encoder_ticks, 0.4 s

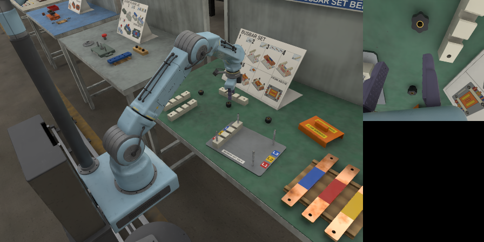R joints -1 52 11 74 -28 65 57, 681 78 96, -1 0 -100, 87 49 -1, 50. Torso joints 564. Camera -119 -666 824, 42 65 -63, 78 -62 -12
2036,2642,2176,2891,1727,2784,2701,50,564

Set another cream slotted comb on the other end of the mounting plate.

1952,2792,2096,2605,1747,2936,2886,50,564
